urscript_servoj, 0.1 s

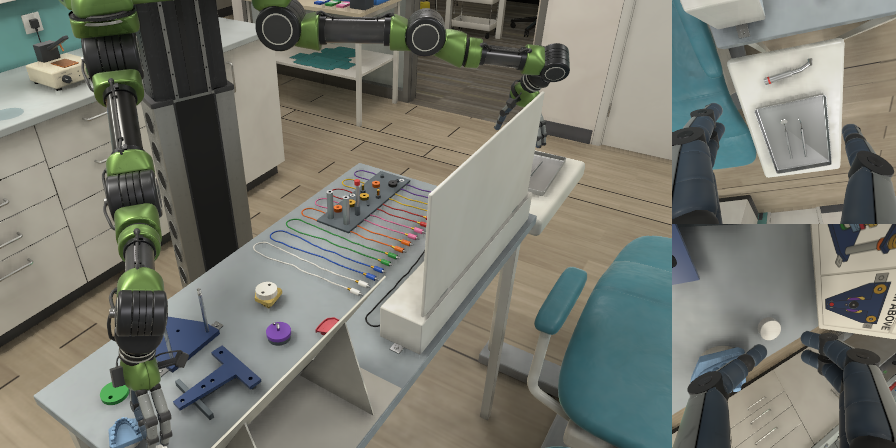R joints 16 53 40 -15 -101 -20, 766 -452 56, 47 -15 -87, 88 15 45, 37, tips 0 -28 145, 12 27 147, -12 26 147. L joints 50 81 3 -29 -112 -48, 472 758 174, -1 0 -100, -99 -10 1, 126, tips 0 75 145, 12 -74 147, -12 -74 147. Torso joints 606. Base. Camera 1492 -518 909, -71 44 -55, 55 83 -3
servoj([0.2852, 0.9300, 0.6927, -0.2697, -1.7591, -0.3570]) # right
rq_move(180) # right
set_thumb([0.000, -0.028, 0.145]) # right
set_index([0.012, 0.027, 0.147]) # right
set_middle([-0.012, 0.026, 0.147]) # right
servoj([0.8699, 1.4116, 0.0457, -0.5021, -1.9572, -0.8396]) # left
rq_move(0) # left
set_thumb([0.000, 0.075, 0.145]) # left
set_index([0.012, -0.074, 0.147]) # left
set_middle([-0.012, -0.074, 0.147]) # left
set_torso([0.606])
set_base([0.000, 0.000, 0.0000])

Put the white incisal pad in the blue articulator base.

servoj([0.2537, 0.8928, 0.7492, -0.4627, -1.6994, -0.6314]) # right
rq_move(179) # right
set_thumb([0.000, -0.027, 0.145]) # right
set_middle([-0.012, 0.027, 0.146]) # right
servoj([0.8698, 1.4121, 0.0448, -0.5019, -1.9569, -0.8392]) # left
set_base([0.000, 0.000, 0.0001])
